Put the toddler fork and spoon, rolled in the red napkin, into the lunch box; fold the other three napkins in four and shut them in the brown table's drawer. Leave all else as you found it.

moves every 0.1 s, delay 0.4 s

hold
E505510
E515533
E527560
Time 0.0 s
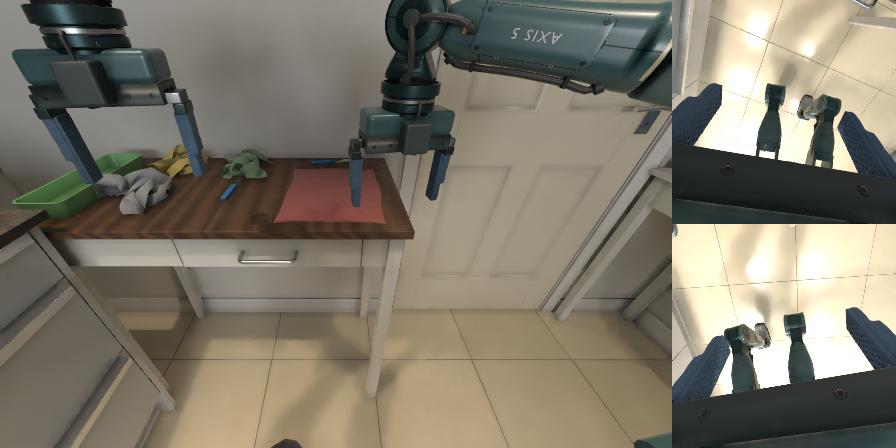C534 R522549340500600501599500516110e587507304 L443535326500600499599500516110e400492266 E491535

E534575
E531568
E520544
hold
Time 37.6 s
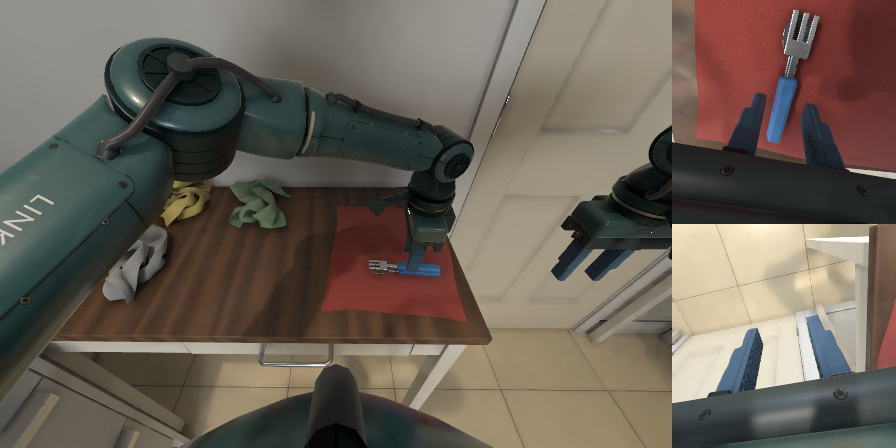C542 R594584315500600500400500500043e633531251 L536596333500600500509500600034e469519305 E500542

R498500500500493500500 L496500499500515501500
R497501500500492500500 L494499498500518501500
R497501500500492500500 L492499497500518500500e491496502
R496501500500492500500 L490499497500518500500e489495502
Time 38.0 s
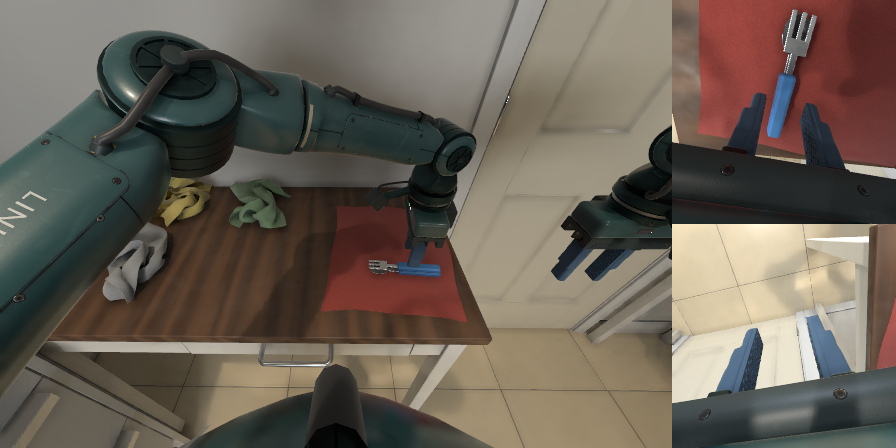C542 R594584315500600500400500500043e633531251 L536595333500600500509500600034e469518305 E500542

R495501500500492500500 L490498497500518500500e489495502
R495501500500492500500 L489498497500518500500
R495501500500492500500 L488498497500518501500
R494501500500492500500 L487498497500518501500
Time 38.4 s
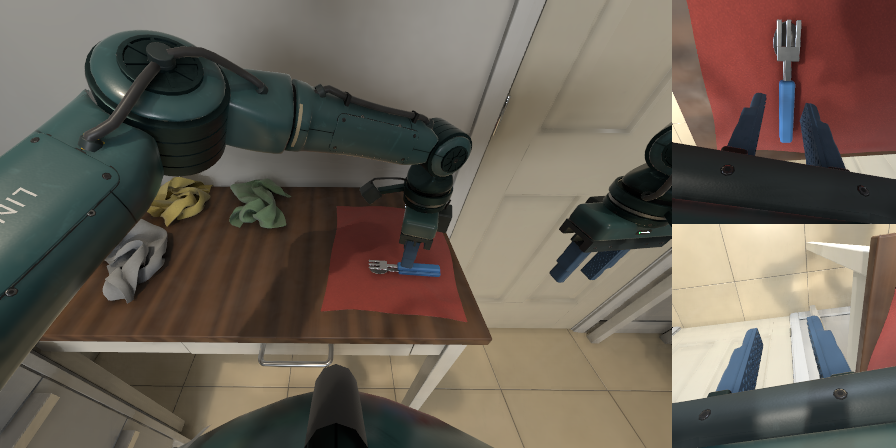C542 R593584315500600500401500489043e632531252 L533595332500600500534500594034e466517306 E500542

R494501500500492500500 L487497496499518500500
R494501500500492500500 L486498496499518500500
R493501500500492501500 L486498496500518501500
R493501500500492501500 L486498496500518501500
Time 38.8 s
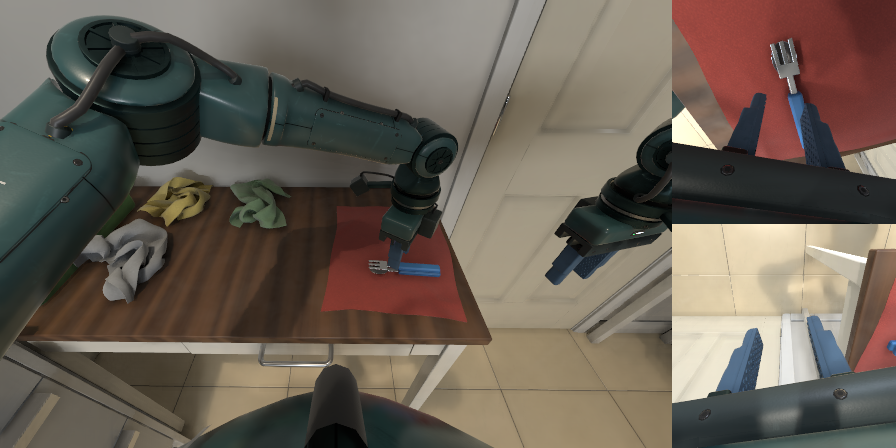C542 R591585315500600500403500477043e632530253 L528594331500600500558500581034e460516307 E500542

R493501500500492500500 L487498495500518500500
R493501500500492500500 L487498495500518500500e486496500
R493502500500492500500 L487498496500518500500e487496500
R493502500500492500500 L487499496499518501500e487499500
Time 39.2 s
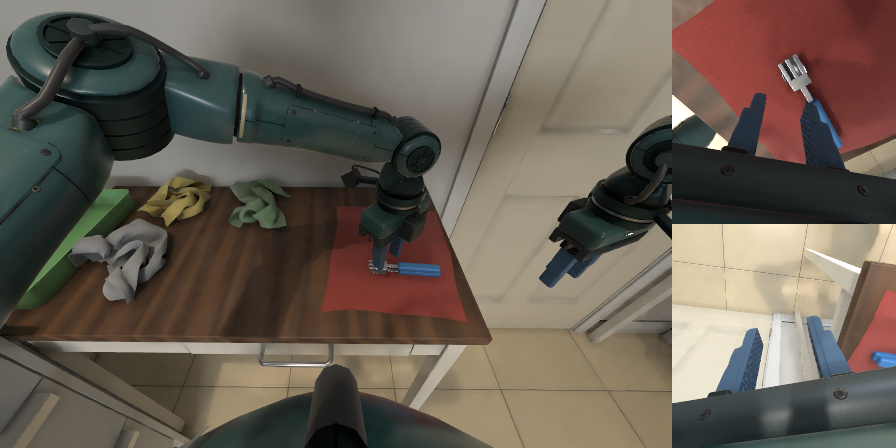C542 R588585315500600500406500465043e632530254 L522593329500600500578500562034e454515308 E500542

R493501500500492500500 L488499497499518501500e488502501
R493501500500492500500 L489499497500518500500e488500500
R493501500500493500500 L490499496500518500500
R492502500500492500500 L491500497500518501500
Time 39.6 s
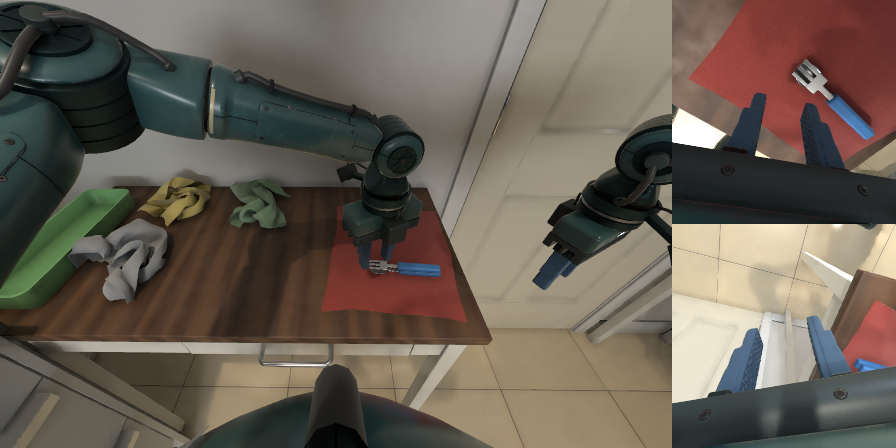C542 R585586315500600500411500454043e631529256 L517592327500600501593500538034e447514309 E500542

R491502500500492500500 L493500497500517501500
R490503500500492500500 L493501498500517500500
R489503500500492500500 L493501498499517500500
R489503500500492500500 L493501498499517500500
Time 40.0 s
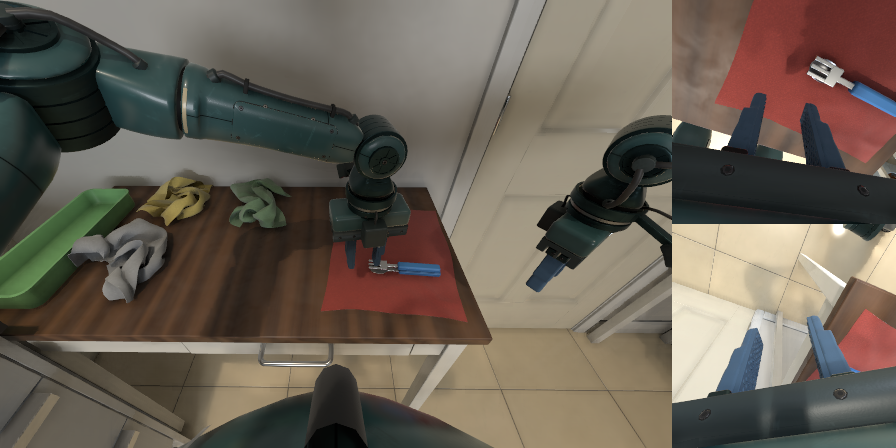C542 R582586315500600500417500444043e630528258 L512591326500600500599500511034e441514309 E500542

R489502499500492501497e496494507 L493501497500517500500
R488502499500492501500 L493502497500517500500
R488503499500492500500 L493502498500517501500
R487504500500492500500 L493502498500517501500
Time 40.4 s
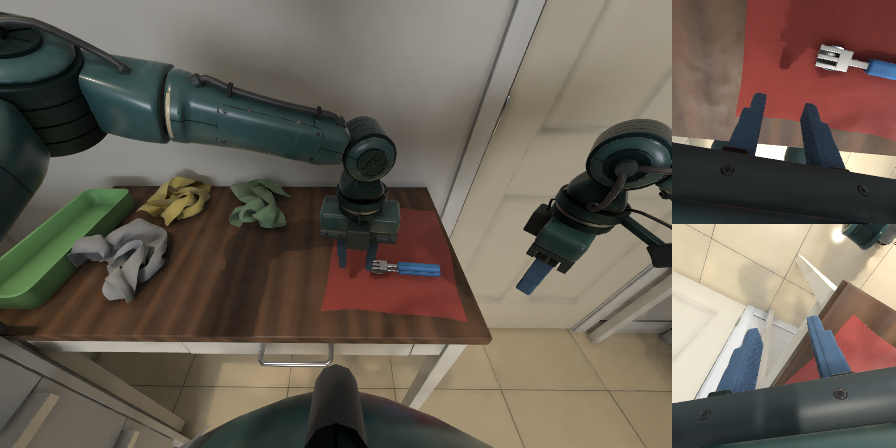C542 R577587315500600500425500434043e629527262 L509592325500600500599500485034e438515309 E500542

R487503500500492500500 L493501498500516500500e493500499
R488503499500492500500 L493501498500516500500e493500499
R488503499500493500497 L494502498500517500500e494500499
R488504500500493501500 L495503497500517500500
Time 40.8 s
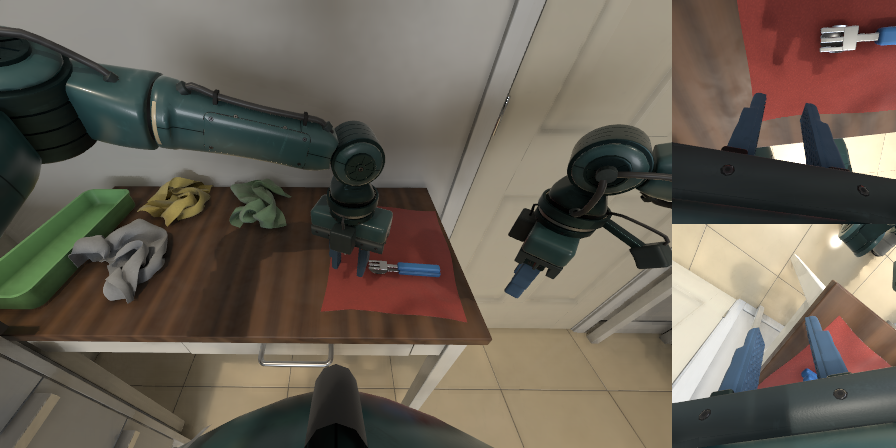C542 R572589315500600500434500425040e627525265 L505593324500600500591500459034e434517309 E500542

R487504500500492501497 L494502497500517500500
R488504499500492500500 L495502498500517501500
R488504499500492500500 L496502498500517501500
R489504500500492500500 L496502498500517500500
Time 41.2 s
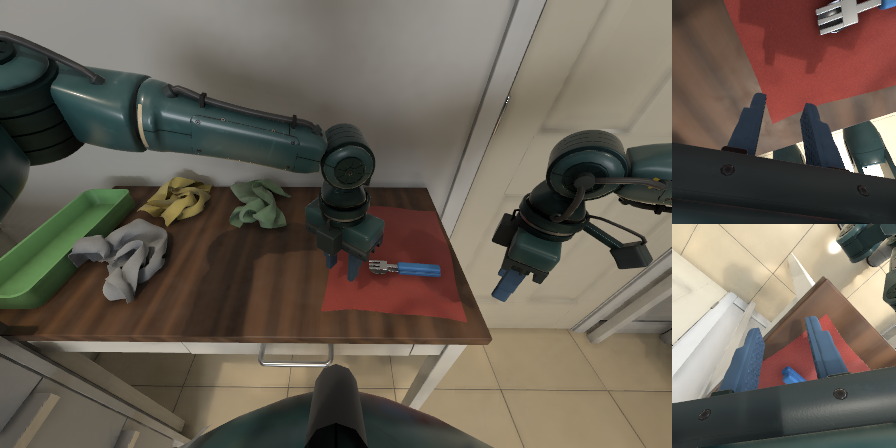C542 R567590315500600500443500418040e625524269 L503593323500600500578500437034e431517309 E500542

R489504500500492500497 L496502498500517500500
R490504500500492500500 L497503498500517500500
R491505500500492501500 L498503498500517500500
R492506500500492501500 L499504498500516500500
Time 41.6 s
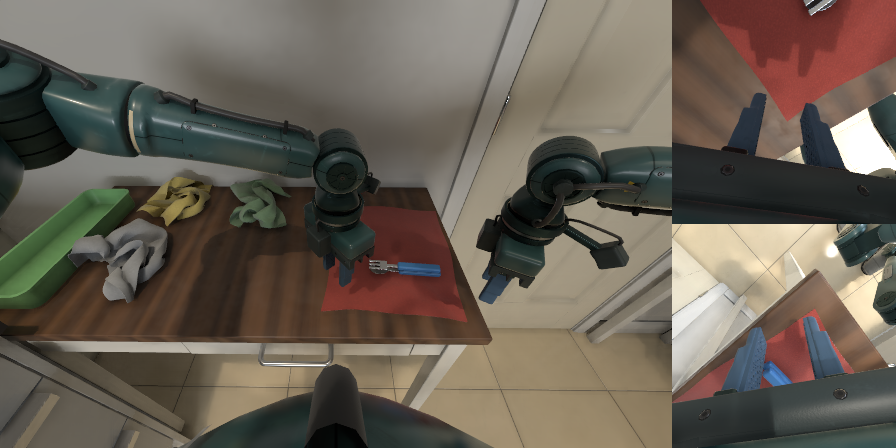C542 R561592315500600500453500412037e622523274 L500594322499600500559501419034e429519309 E500542

R493508499500492500500e494498507 L499507497499514501500e501502501
R493510500500491500500 L500509497499514501500
R493510500501491500500 L500509498500514500500
R494511500500492500500 L500510498500514500500
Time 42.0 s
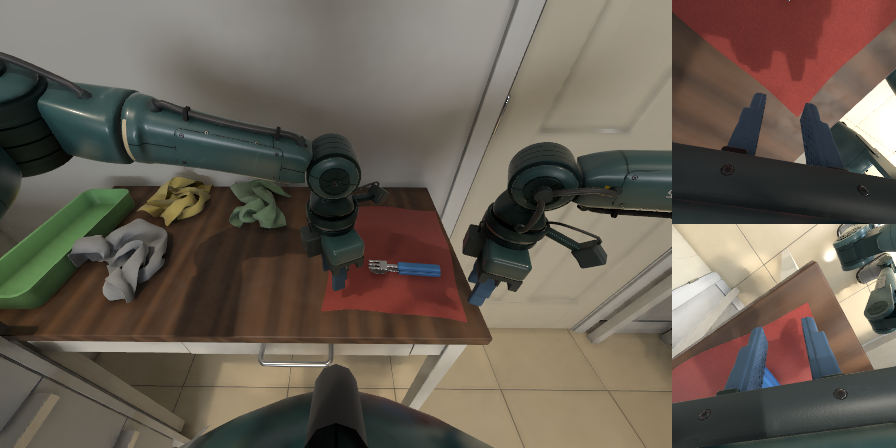C542 R557594315500600500465500406034e620523278 L499595321500600500536500407034e427521309 E500542

R494510500500492500500 L500510498500514500500
R495509500500491500500 L500508498500514500500
R497506500500492500500 L500506499500513500500
R499503500 L500503500500508500500
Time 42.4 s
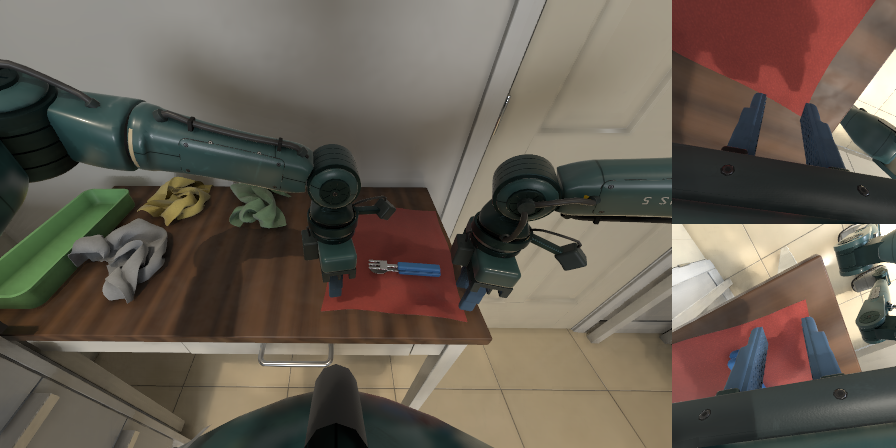C542 R554598315500600500477500403034e618523281 L499598320500600500515500401034e427522310 E500542

R499501500500498500500 L500501500
hold
R500500500
hold
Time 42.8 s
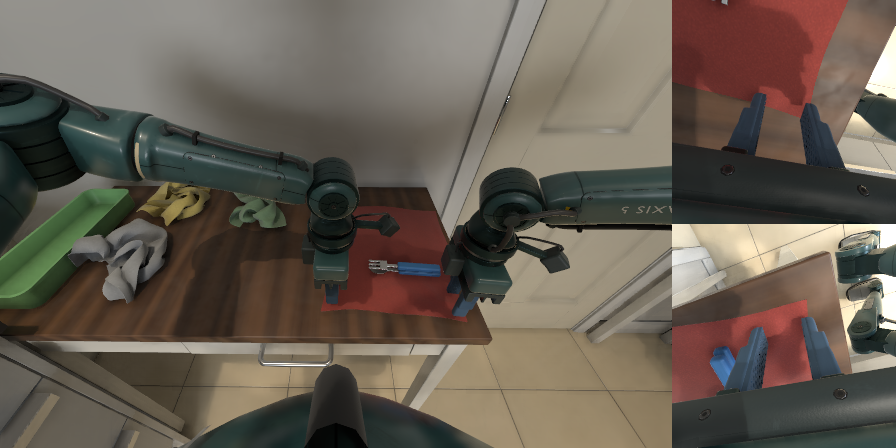C542 R551602315500600500490500401034e616524284 L499602319500600500494500400034e427525310 E500542

R500502500 L500503499
R500505499 L500505498
R501506499 L500507497
R501505499 L500506497
R500503500
